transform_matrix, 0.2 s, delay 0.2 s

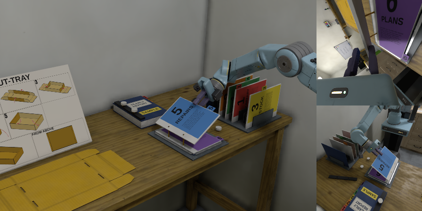R 738 104 922, 0 83 -56, 0 -56 -83, 23. Base. Camera -179 1120 1531, 68 -60 -41, -65 -76 3
matrix: 1.000 0.003 -0.001 0.738 0.003 -0.560 0.829 0.104 0.002 -0.829 -0.560 0.922; gripper: 0.023
base: 0.000 0.000 0.000

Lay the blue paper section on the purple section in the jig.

matrix: 1.000 0.007 0.002 0.737 0.003 -0.684 0.730 0.097 0.006 -0.730 -0.684 0.900; gripper: 0.027
